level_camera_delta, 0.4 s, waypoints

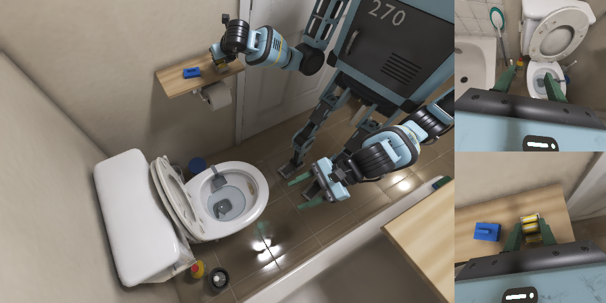R -38 577 760, -30 77 56, 88 0 48, 35. L 193 622 212, -75 64 -19, -25 1 97, 60. Base. Camera 1505, -1 87 50, 100 1 0

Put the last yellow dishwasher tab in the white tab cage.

R500512500500500500511 L501500500499500502500 B500500500
